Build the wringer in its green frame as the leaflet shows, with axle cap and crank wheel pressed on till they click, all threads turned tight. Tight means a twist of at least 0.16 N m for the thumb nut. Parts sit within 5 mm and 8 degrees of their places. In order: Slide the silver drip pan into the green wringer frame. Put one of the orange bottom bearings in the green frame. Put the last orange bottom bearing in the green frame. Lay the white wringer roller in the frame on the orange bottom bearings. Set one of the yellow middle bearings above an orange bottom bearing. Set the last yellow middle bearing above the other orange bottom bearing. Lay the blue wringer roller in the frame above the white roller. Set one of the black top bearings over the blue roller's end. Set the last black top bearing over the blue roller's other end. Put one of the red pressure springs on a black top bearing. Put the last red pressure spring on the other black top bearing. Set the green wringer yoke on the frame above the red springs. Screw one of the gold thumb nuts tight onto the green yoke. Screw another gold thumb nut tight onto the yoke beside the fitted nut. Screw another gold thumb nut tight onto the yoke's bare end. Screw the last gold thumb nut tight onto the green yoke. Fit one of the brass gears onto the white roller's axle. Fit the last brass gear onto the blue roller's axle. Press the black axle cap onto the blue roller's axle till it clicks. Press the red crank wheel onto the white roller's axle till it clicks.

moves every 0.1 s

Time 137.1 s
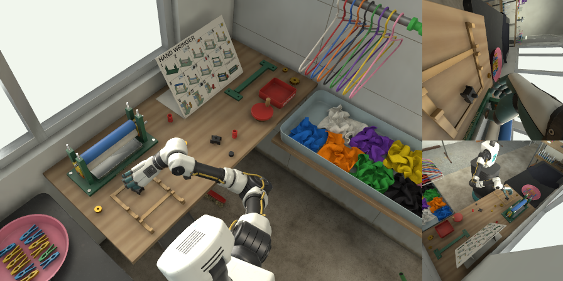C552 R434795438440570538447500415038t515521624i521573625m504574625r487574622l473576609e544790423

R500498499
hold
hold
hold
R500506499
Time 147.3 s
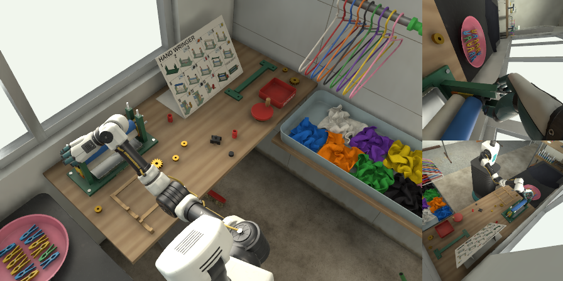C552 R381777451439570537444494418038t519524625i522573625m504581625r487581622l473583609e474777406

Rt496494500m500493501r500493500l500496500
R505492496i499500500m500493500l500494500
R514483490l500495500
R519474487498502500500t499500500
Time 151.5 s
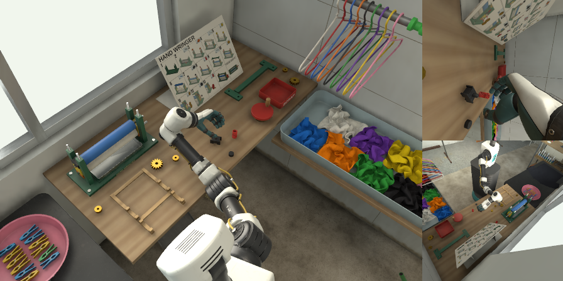C552 R509795498569571484523500597038t515520625i521573625m504574625r487574622l473576609e514789423

R499521500
R499524500
R500517500
R500508498
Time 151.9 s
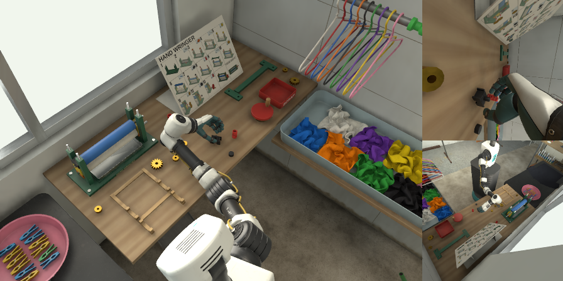C552 R509805498569570483523500597038t515520625i521573625m504574625r487574622l473576609e514792421

R500501498
hold
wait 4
Rt504510500i501496500
Rt503509501i502492499
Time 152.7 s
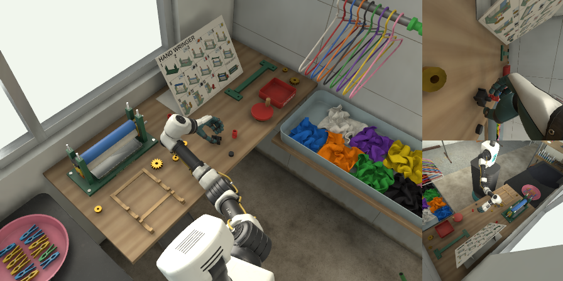C552 R508805498569570484523500597032t517525625i521571625m504574625r487574622l473576609e514793421

Rt503509500i501491498
Rt502510499i500492498
Rt502510499i499493498
Ri500494499
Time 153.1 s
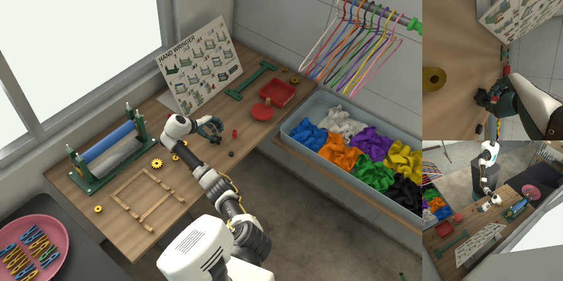C552 R508805498569570484523500597016t520537624i522561623m504574625r487574622l473576609e514793421

Ri500494499
Rt501505499
Rt501509498i499494499
Rt502512496
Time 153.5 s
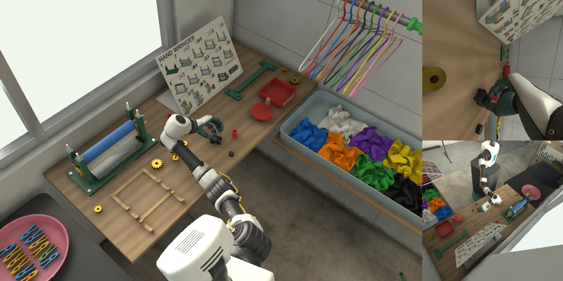C552 R508805498569570484523500597014t520538625i522559624m504574625r487574622l473576609e514793421

Rt502513496i499494498
hold
hold
R501487498
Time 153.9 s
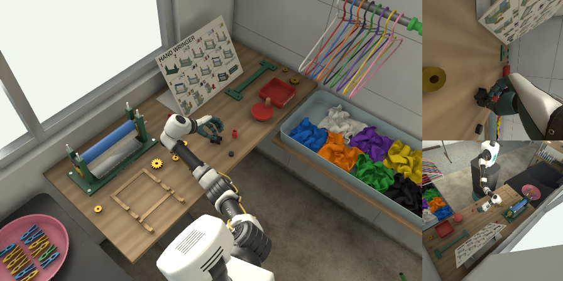C552 R508805498569570484523500597012t520540624i522561624m504574625r487574622l473576609e514793421

R500474498500499500500
R493461497500493502500
R485458494500485503500
R476460490499478504500
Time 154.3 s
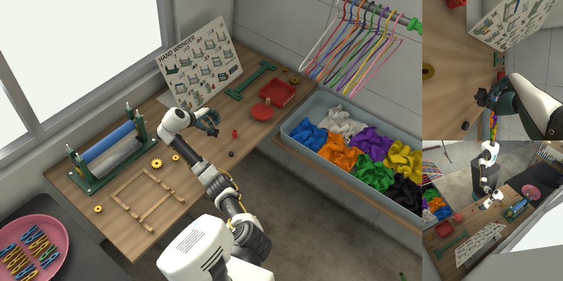C552 R504790497569572493509501600012t520540624i522561624m504574625r487574622l473576609e514790422

R470465487498473504500
R466469484498471504500
R466471482498471504500
R466472481498471503500
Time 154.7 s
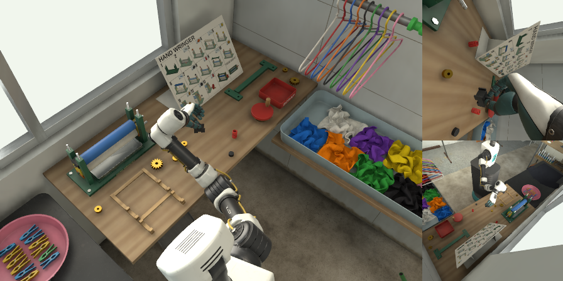C552 R490778492562576518468503595012t520540624i522561624m504574625r487574622l473576609e513791422

R466472481498471502500
R466474482500471501500
R466475483502471500500
R467476484504471499500
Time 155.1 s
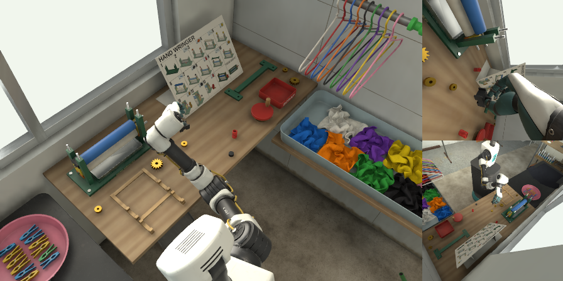C552 R475768486549576543432502573012t520541624i522561624m504574625r487574622l473576609e509790421

R468477484505472499500
R471479485505475498500
R476483488505480498500
R485489492503488499500
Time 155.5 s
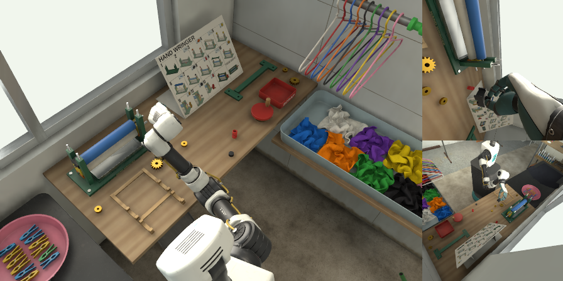C552 R463761482534570562412500548012t520541624i522561624m504574625r487574622l473576609e504790419

R496495497501495500500
hold
hold
hold
R500498498
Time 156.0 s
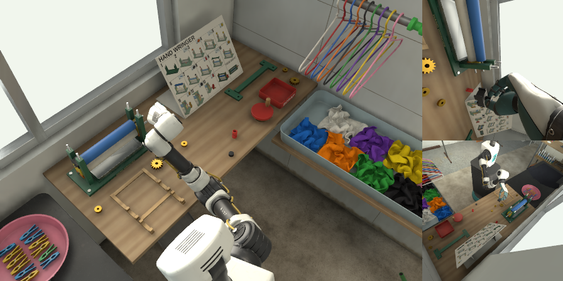C552 R463761482533570563411500546012t520541624i522561624m504574625r487574622l473576609e505790419

hold
hold
hold
B501496500
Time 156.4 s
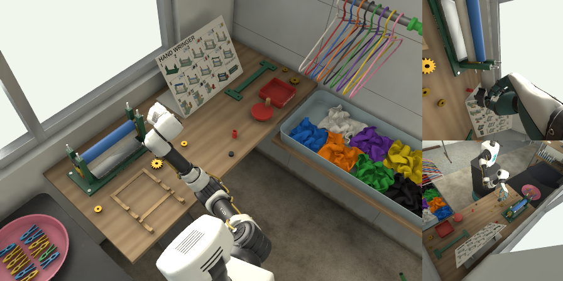C552 R463761482533571563411500546012t520541624i522561624m504574625r487574622l473576609e505790419

B503486500
B506472500
B509459500
B511450500
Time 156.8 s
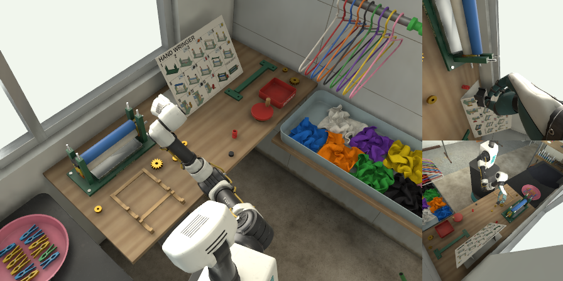C552 R466760494533570563411500546012t520541624i522561624m504574625r487574622l473576609e508790430

B512446500
B511448500
B510455500
B507465501
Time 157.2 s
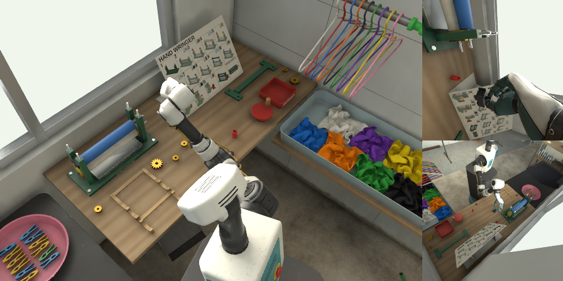C552 R472761517532571563411500546012t520541624i522561624m504574625r487574622l473576609e513790452

B504480500
hold
hold
hold
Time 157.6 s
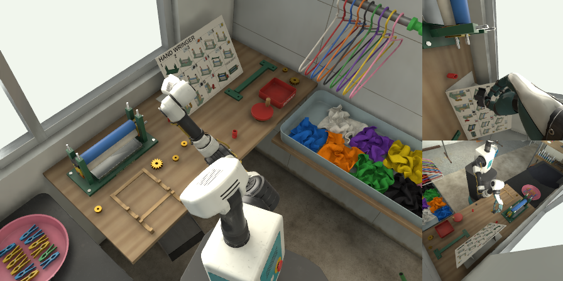C552 R472760518532570563411500546012t520541624i522561624m504574625r487574622l473576609e513790456

hold
hold
hold
hold
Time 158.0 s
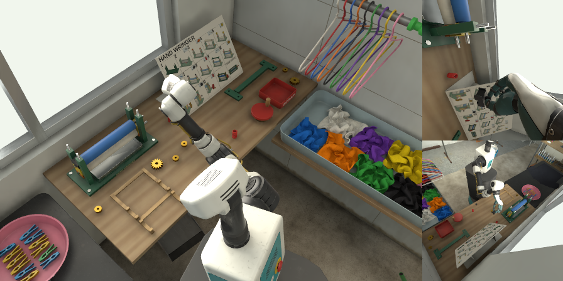C552 R472761519533571563411500546012t520541624i522561624m504574625r487574622l473576609e514790457

hold
hold
hold
R492495495499493502500
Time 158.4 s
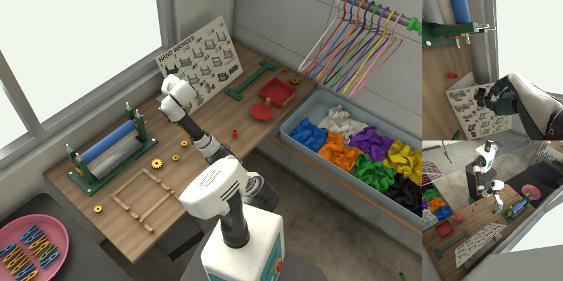C552 R472761519532571563411500545012t520541624i522561624m504574625r487574622l473576609e514790457

R482491491497485504500
R474488487496478506500
R470487486496475506500
R469487485497473506500
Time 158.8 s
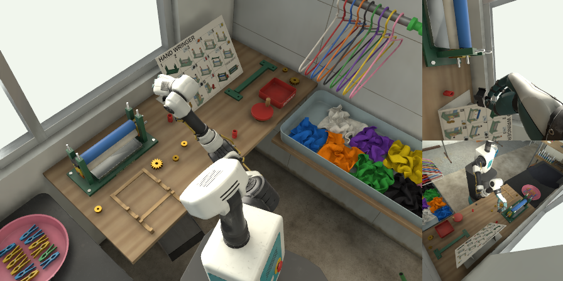C552 R460757514507575565401495516012t520541624i522561624m504574625r487574622l473576609e516787459

R469487485498472507500
R469487486499471507500
R470488487500472506500
R470489488502471504500
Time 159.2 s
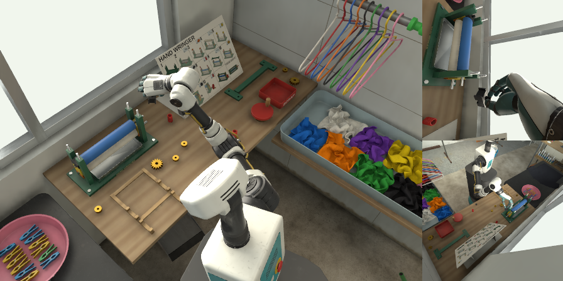C552 R446753509475575561404487477012t520541624i522561624m504574625r487574622l473576609e520782463

R471490489503471503500
R473491491503472501500
R475492491504472499500
R477496492505472498500
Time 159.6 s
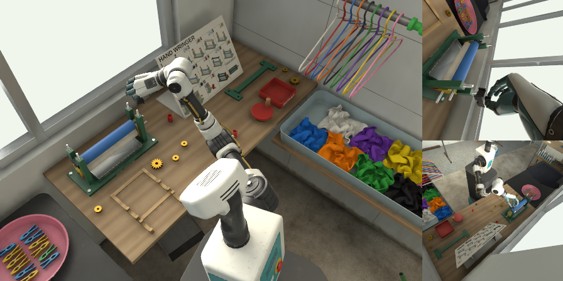C552 R434750505453573550421490440012t520541624i522561624m504574625r487574622l473576609e514776464

R480501493506473497500
R485509494506478498500
R490517495505484499500
R496524497503491499500
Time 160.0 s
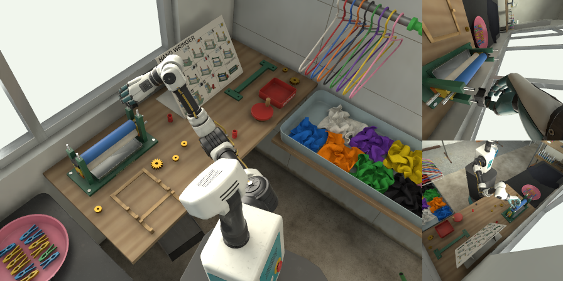C552 R428755503442571540441497419012t520541624i522561624m504574625r487574622l473576609e508773463

R499525498
R501516499
hold
hold
hold
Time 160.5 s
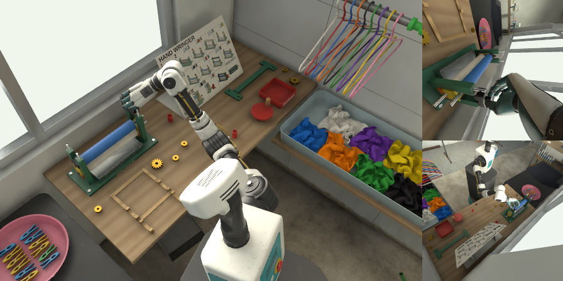C552 R428761503442571540442498419012t520541624i522561624m504574625r487574622l473576609e510777462

hold
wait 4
R501498498500500499500
R501499498
R501502498499500499500
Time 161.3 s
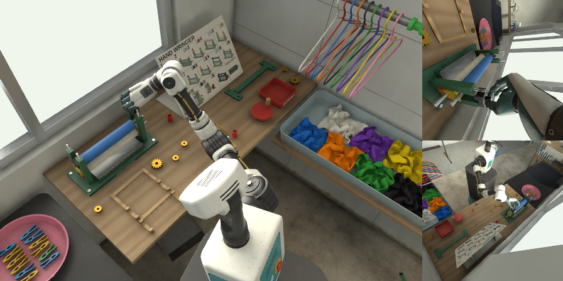C552 R428762503442571540442498419012t520541624i522561624m504574625r487574622l473576609e510776462

R501506498
R501513499
R500519499
R500524499
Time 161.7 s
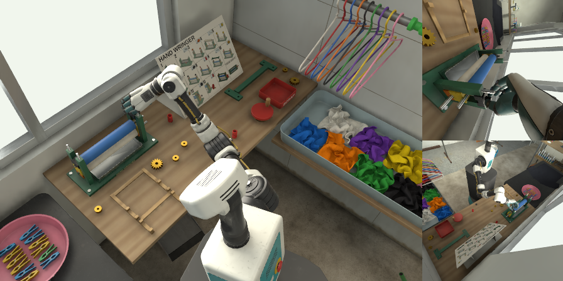C552 R428769503443572539442498419012t520541624i522561624m504574625r487574622l473576609e512779462

R501525498
R501520499
R501512499
R501505498
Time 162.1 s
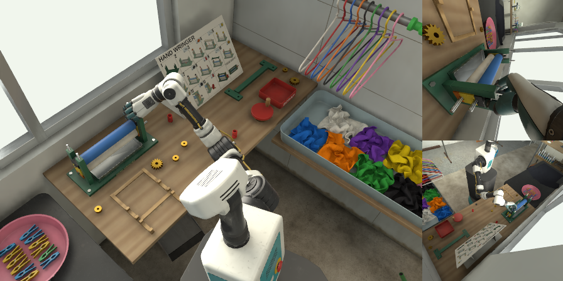C552 R428777503443572539442498419012t520541624i522561624m504574625r487574622l473576609e516784461

hold
hold
R500498499
hold
hold
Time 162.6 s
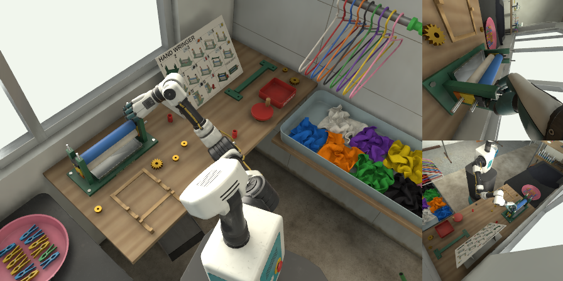C552 R428777503443572539442498419012t520541624i522561624m504574625r487574622l473576609e516784461

hold
Rt500499500i500496499
Rt499500500i500499500
Rt500498500i500502500m500502500r500502500l500502500
Rt500497500i500505500m500505500r500505500l500505500
Rt499484499i500512500m500510500r500510500l501507500
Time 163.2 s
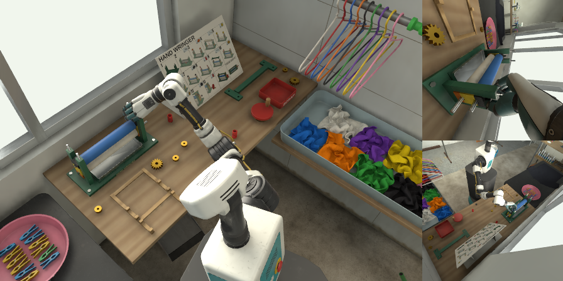C552 R428777503443572539442498419019t520537625i522565624m504577625r487578622l473579609e516784461

Rt497482500i500511501m500506500r500505500l500505500
Rt496486500i499506501m500499500r500499500l499499500
Rt497494500m500494500r500493500l499495500
R504493496t498497500i499501500m500493500
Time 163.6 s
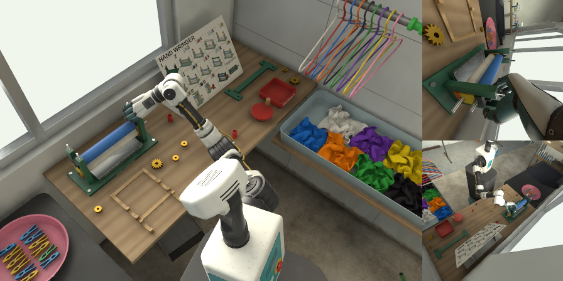C552 R428777503443572539442498419040t516521624i521573625m504578625r487577622l473579609e516784461

R511485491i500501500l500497500
R518477486t499499500
R521473482500502500500
R524473482500505500500
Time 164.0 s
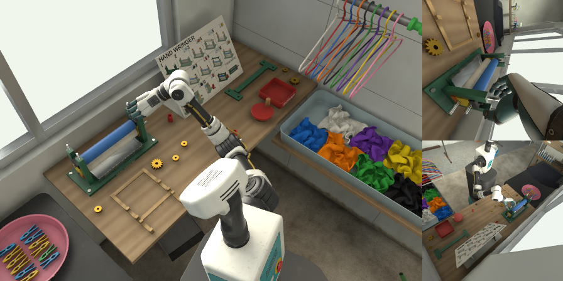C552 R435768497443572540440498420040t515519624i521574625m504574625r487575622l473577609e523783464

R526477482499510499500
R531486490498515497500
R536499502496521496500
R535513517495524495500
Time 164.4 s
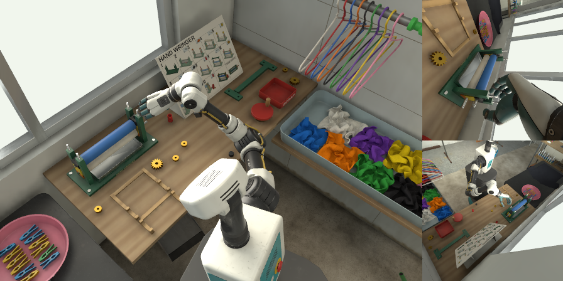C552 R449765497458576550422498437040t515519624i521574625m504574625r487575622l473577609e541778468

R526526529495525496500
R516535536495525497500
R510540540496524498500
R507540540497522498500
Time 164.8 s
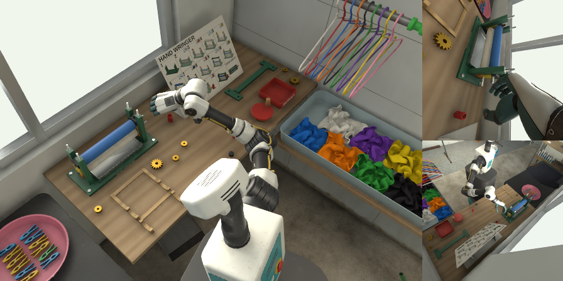C552 R456780512479581555406498467040t515519624i521574625m504574625r487575622l473577609e551779467

R506539540498522498500
R505535536499519499500
R504529529500516499500
R503518518500510499500
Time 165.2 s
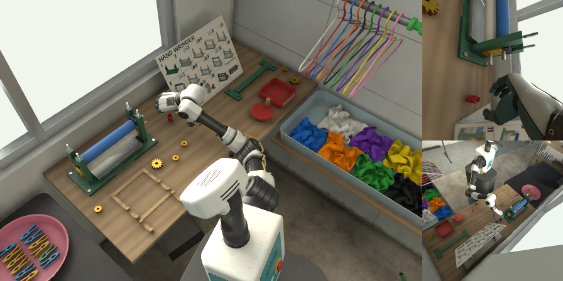C552 R459794527495582557400499492040t515519624i521574625m504574625r487575622l473577609e544789462

R501508508
R500499501501501500500
R500498498
hold
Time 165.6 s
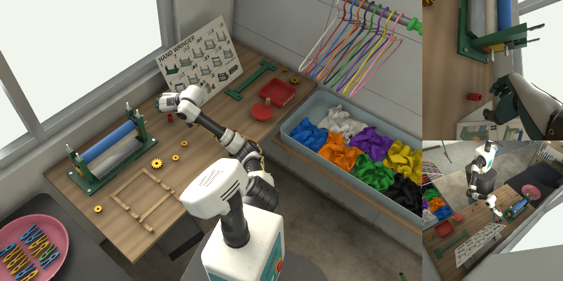C552 R459796528496582557400500494040t515519624i521574625m504574625r487575622l473577609e542790461

hold
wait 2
R500509499
R499520499
R499523499500500499500
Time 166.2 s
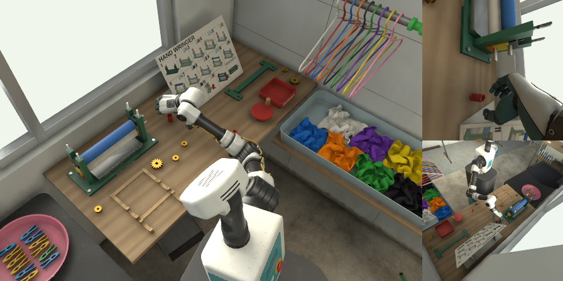C552 R459800528496582557400500494040t515519624i521574625m504574625r487575622l473577609e542792460

R500517499
R501508499
hold
hold
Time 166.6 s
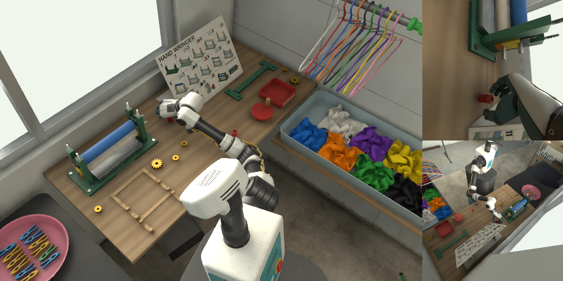C552 R459805528497582557400500494040t515519624i521574625m504574625r487575622l473577609e542794459

R500498498
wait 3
Rt505511500i501496500
Ri501496500
Rt504511500i501496501
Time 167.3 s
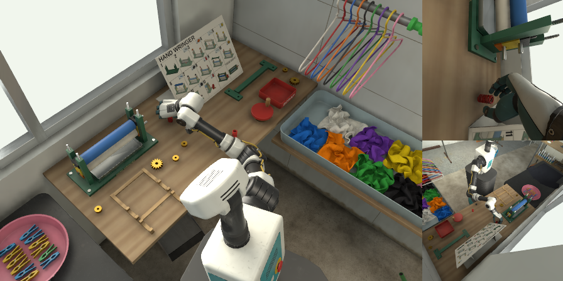C552 R458805528497582557400500494031t519527625i522571625m504574625r487575622l473577609e542794459

Rt501505500i500496500
Ri500496500
Ri500496500
Ri500496500
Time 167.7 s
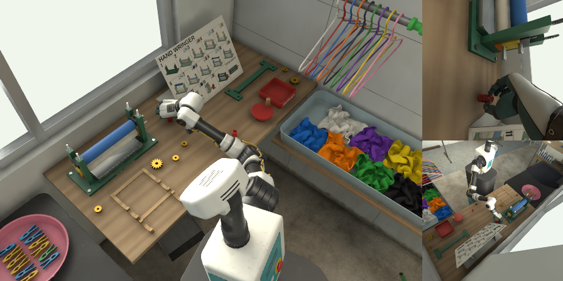C552 R458805528497582557400500494024t520532625i522567626m504574625r487575622l473577609e542794459

Ri500496500
Ri500496500
Rt501502499i500496500
Rt501504499i499496500
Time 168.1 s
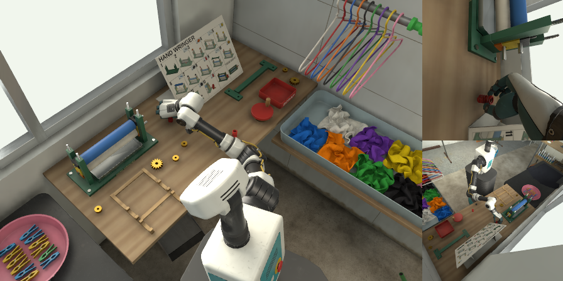C552 R458805528497582557400500494024t520531625i522564626m504574625r487575622l473577609e542794459

Rt501506498i499495500
Rt501507498i499495499
R500493499t502508498
R500485499
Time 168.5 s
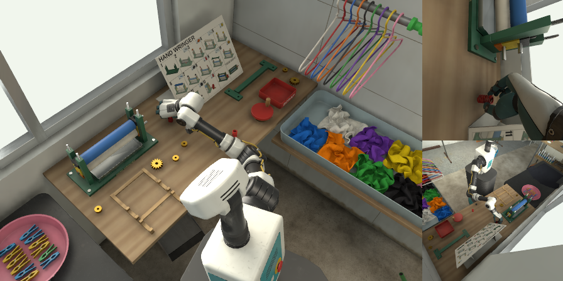C552 R458805528497582557400500494022t521532624i522564627m504574625r487575622l473577609e542794459

R501476499
R501472498
R501475498
R500486499
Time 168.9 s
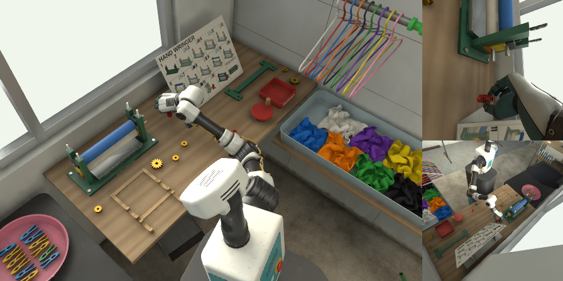C552 R459795528496582557400500493022t521533624i522565627m504574625r487575622l473577609e540791461

hold
hold
hold
hold
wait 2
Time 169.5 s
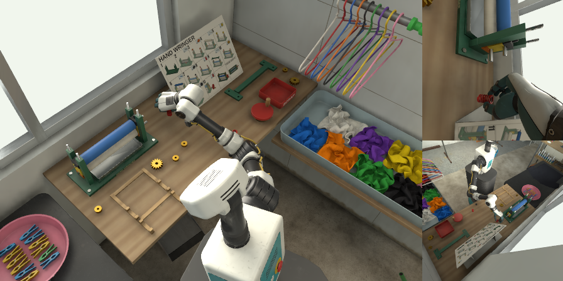C552 R458795528497582557400500494022t521533624i522565627m504574625r487575622l473577609e540790461

R493486494501497501500
R485472488501493502500
R476457482501490503500
R472450478502488504500
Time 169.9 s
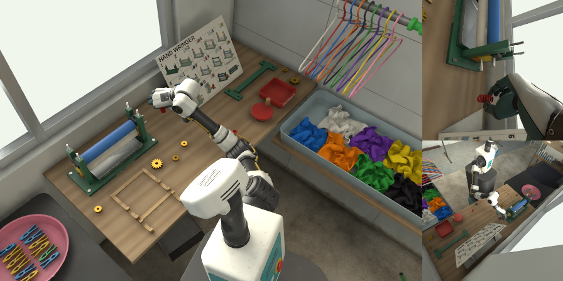C552 R451783523488581557401497483022t521533624i522565627m504574625r487575622l473577609e533789462

R470446475503486506500
R471447474504487507500
R470448471504488509500
R469450468504491511500
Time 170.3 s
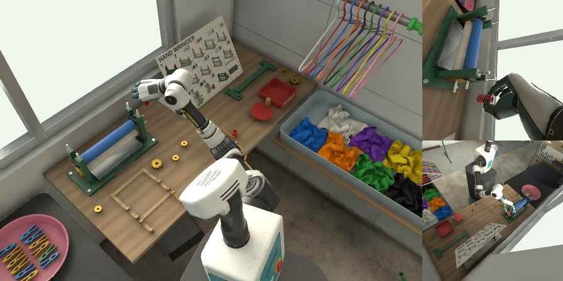C552 R438762512469576558407488466022t522533624i522565627m504574625r487575622l473577609e518784462

R468458463504493512500
R467466457503495513500
R465478451503495511500
R464487448504494508500
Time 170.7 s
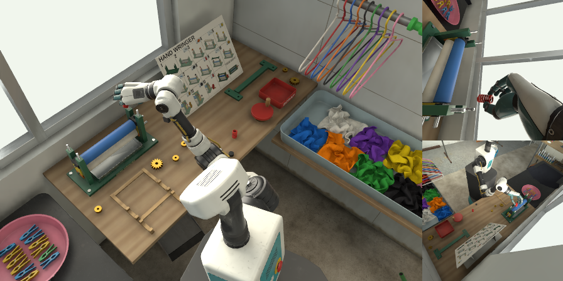C552 R423750494453567558413475458021t522533624i522565627m504574625r487575622l473577609e504786454

R462495448503492503500
R459498448502489500500
R457499451501487496500
R455500453500485493500
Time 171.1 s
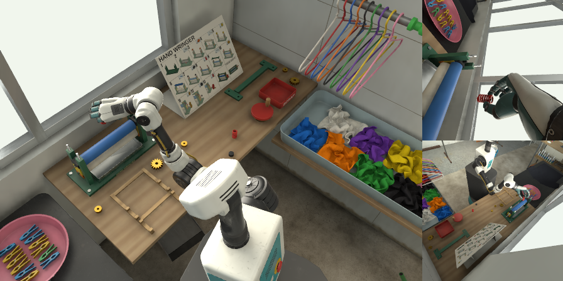C552 R406750474446566551420478444021t522533624i522565627m504574625r487575622l473577609e485787437

R454499455499485490500
R453501456499485488500
R454504456500485487500
R458509460500487486500
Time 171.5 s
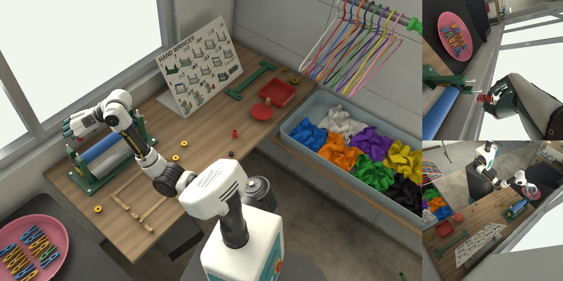C552 R386752456449576539431491428021t522533624i522565627m504574625r487575622l473577609e469775424

R472518472500491490500
R488525487500496495500
R498531497
R500528499
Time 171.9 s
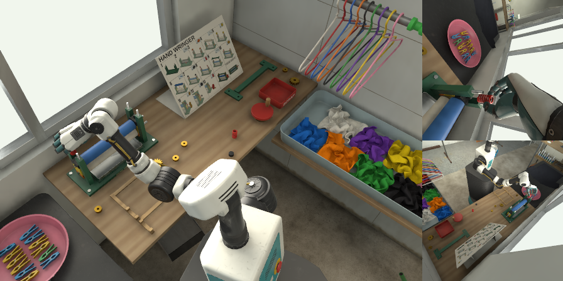C552 R381763450452580537435496424021t522533624i522565627m504574625r487575622l473577609e466773418

R501518498
hold
R501498499
hold
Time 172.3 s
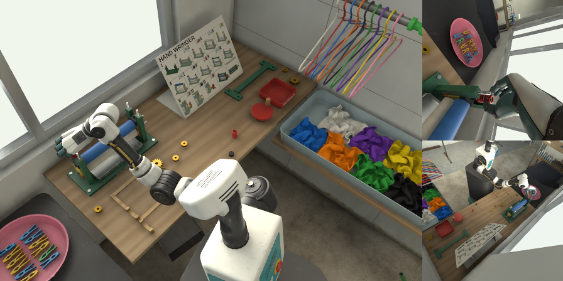C552 R381766450452580537435496424021t522533624i522565627m504574625r487575622l473577609e467776417

hold
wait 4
R501498498500499500500
R501499498500499499500
R500501499
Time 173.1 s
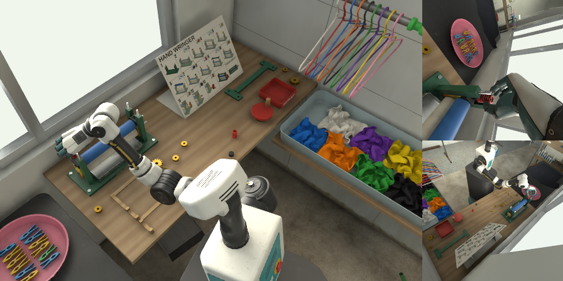C552 R381767450452580536436496424021t522533624i522565627m504574625r487575622l473577609e467776418

R500504499
R501506498
R501507498
R501507499
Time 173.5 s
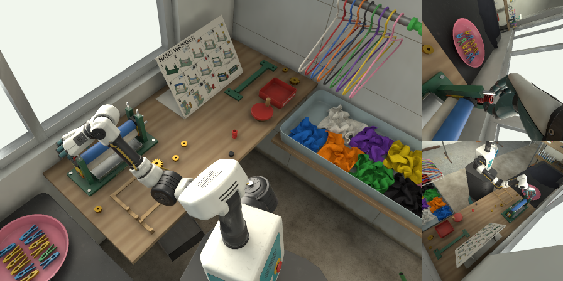C552 R381770450452580536436496424021t522533624i522565627m504574625r487575622l473577609e468778417

R500506499
R501503499
hold
hold
